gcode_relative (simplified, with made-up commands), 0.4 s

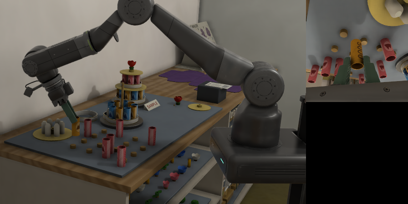R 627 -180 106, -48 -2 -87, 2 -100 1, 24. Base. Camera 524 1281 595, -11 -95 -28, -99 9 5

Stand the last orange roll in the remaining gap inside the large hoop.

G91 G1 X-35.8 Y-73.7 Z38.5 A0.1 B-0.5 C-30.8 S20.9
